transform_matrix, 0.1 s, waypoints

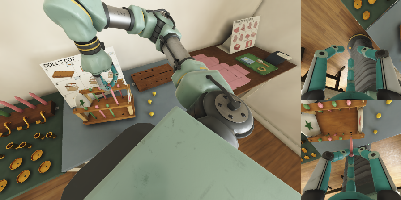R 402 -139 308, 2 -1 -100, -94 -34 -1, 9, tips 0 -11 146, 12 7 146, -10 6 146. L 339 368 321, 0 0 -100, 81 -58 0, 38, tips 0 27 146, 24 -14 147, -23 -14 147. Base. Head -46 54. Camera 76 -51 609, 40 -42 -81, -72 -70 0
right matrix: 0.336 -0.942 0.018 0.402 -0.942 -0.336 -0.010 -0.139 0.016 -0.013 -1.000 0.308; gripper: 0.009; thumb: 0.000 -0.011 0.146; index: 0.012 0.007 0.146; middle: -0.010 0.006 0.146
left matrix: 0.581 0.814 0.000 0.339 0.814 -0.581 -0.003 0.368 -0.002 0.002 -1.000 0.321; gripper: 0.038; thumb: 0.000 0.027 0.146; index: 0.024 -0.014 0.147; middle: -0.023 -0.014 0.147
base: 0.000 0.000 0.000
head: -0.799 0.948

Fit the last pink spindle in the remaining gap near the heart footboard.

right matrix: 0.337 -0.942 0.004 0.403 -0.942 -0.337 -0.004 -0.139 0.005 -0.003 -1.000 0.299; gripper: 0.000; thumb: 0.001 -0.002 0.141; index: -0.003 -0.001 0.137; middle: 0.003 0.000 0.138
left matrix: 0.581 0.814 0.000 0.339 0.814 -0.581 -0.002 0.368 -0.001 0.001 -1.000 0.321; gripper: 0.039; thumb: 0.000 0.028 0.147
head: -0.783 0.949
